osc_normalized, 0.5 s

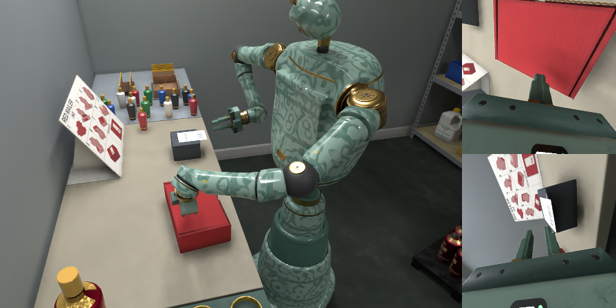R 259 -389 130, 97 -16 -17, -16 5 -99, 24. L 546 81 136, -4 -50 -86, 6 86 -50, 0. Base. Camera 731 879 875, -33 -76 -56, -92 39 1

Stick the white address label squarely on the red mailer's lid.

[0.163, -0.066, -0.261, 0.000, 0.000, 0.000, 0.56, 0.000, 0.000, 0.000, 0.000, 0.000, 0.000, 1.00, 0.000, 0.000, 0.000]
